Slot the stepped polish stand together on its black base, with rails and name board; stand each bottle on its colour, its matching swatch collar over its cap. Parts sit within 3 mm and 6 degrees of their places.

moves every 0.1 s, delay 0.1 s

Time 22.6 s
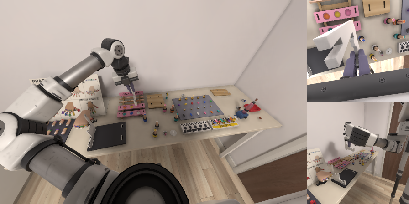C546 R467585354515598513597482519006e411555274 E490545

R457504450503499496500
R463526458502499496500
R472546468501500496500
R483561481
R493568491
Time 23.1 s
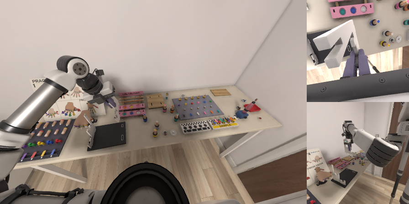C546 R447593331522596518595475520006e403571243 E490545

R499570497
R501567499
R500555499501500501500
R500541500
R500522500
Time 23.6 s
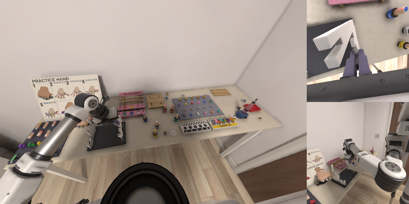C546 R445626329523596518595474519006e405591235 E490545

hold
hold
hold
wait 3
R499499500
hold
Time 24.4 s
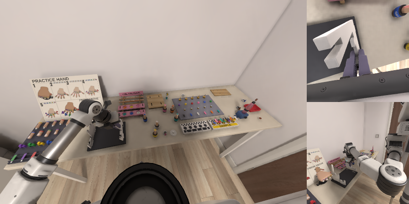C546 R445632329522596519595474519006e406594234 E490545

hold
hold
R496505499
R493509499
R494509499
R498506499
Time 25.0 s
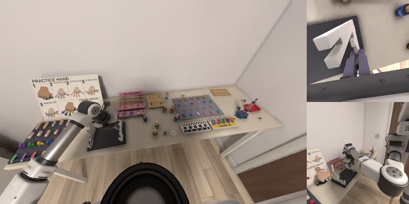C546 R443634329522596519595474519006e406595233 E490545

R500503499499500500500
R500502499497501499500
R500503502494502498500
R500505503491503498500
R501505503491503499500
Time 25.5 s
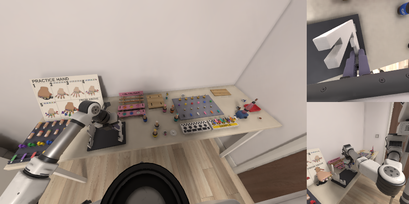C546 R443636329524596513594473519006e406595235 E490545

R500504502493502499500
R499503501496501500500
R499502500498500503500
R502500500498500509500
R505500501496500514500
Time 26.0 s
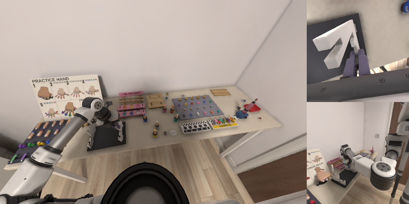C546 R443637330523597505595476519006e405593242 E490545

R507500502496500517500
R508501502496500516500
R505501501498500510500
hold
hold
